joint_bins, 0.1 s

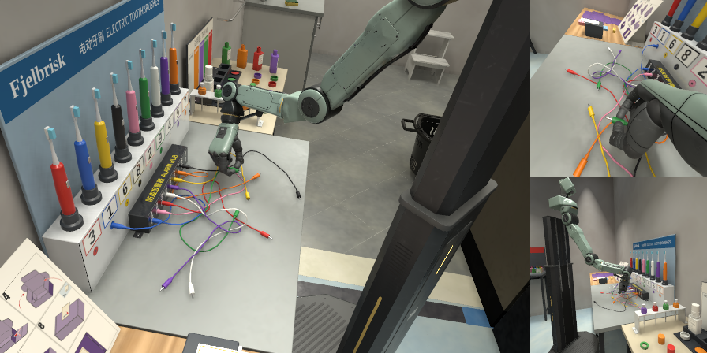R joints -7 23 55 29 -100 -91, 484 136 56, -29 -17 -94, -25 96 -10, 0, tips 22 42 129, 25 67 131, 8 54 75, -13 52 67. Torso joints 824. Base. Camera -314 815 844, 55 -58 -60, -66 -75 11

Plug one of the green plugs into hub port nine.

132 122 141 133 138 154 0 128 128 128 128 128 128 128 128 128 128 128 128 128 128 128 128
